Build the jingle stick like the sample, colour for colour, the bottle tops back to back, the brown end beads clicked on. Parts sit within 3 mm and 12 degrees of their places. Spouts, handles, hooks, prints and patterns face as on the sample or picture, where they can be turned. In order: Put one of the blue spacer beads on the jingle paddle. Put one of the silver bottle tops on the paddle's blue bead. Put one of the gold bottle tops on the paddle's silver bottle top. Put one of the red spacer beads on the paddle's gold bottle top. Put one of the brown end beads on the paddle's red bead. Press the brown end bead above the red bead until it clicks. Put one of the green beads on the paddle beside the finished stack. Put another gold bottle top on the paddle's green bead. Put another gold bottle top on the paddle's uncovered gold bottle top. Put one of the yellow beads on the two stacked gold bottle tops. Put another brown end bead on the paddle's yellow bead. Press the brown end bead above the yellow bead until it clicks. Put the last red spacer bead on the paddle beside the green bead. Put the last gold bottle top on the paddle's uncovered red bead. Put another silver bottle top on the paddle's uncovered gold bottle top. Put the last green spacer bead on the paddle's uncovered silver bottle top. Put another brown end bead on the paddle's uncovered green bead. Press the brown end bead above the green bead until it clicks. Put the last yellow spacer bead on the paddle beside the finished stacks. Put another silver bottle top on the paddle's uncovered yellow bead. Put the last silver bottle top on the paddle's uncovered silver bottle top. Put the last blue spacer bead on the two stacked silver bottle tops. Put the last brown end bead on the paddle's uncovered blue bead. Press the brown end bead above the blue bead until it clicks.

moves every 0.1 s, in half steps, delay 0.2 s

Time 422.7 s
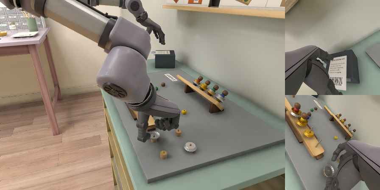C527 R504579350500600500572500569026t516518608i523574610m505543574r489540566l473537559e428479347 L512556516500600500410500456096t515512623i526395624m505394625r484394622l460398603e409489505

R498512501
Ri500495500
Ri500495500
R502500499t500501500
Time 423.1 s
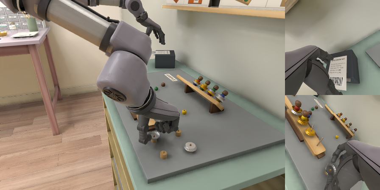C527 R504581350500600500572500569018t516523608i523569609m505543574r489540566l473537559e429480349 L512555516500600500410500456096t515512623i526395624m505394625r484394622l460398603e409489505

Rt500502500i500495500
Rt500503500i500495500
Rt500502500i500498500
Rt500502499i500499499m500500499
